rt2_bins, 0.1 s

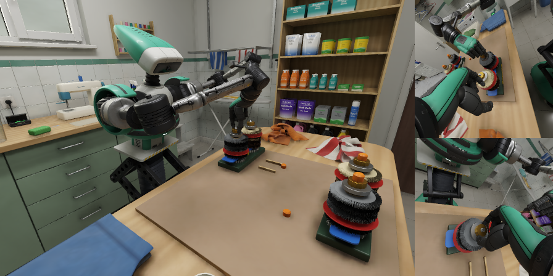R 466 1 170, 1 0 -100, -74 67 -1, 15, tips 15 27 124, 15 70 125, 6 43 70, -10 40 63, -21 39 57. L 432 221 228, 0 0 -100, -26 96 0, 28, tips 15 -17 124, 15 -76 125, 6 -44 74, -10 -41 66, -22 -39 60. Base. Camera 734 -709 413, -46 82 -35, 88 48 -3

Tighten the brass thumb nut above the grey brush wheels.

0 129 128 127 128 128 87 253 128 128 128 128 128 128 128 128 128 128 128 128 128 128 128 128 128 128 128 128 128 180 128 128 128 128 128 128 128 128 128 128 128 128 128 128 128 128 128 128
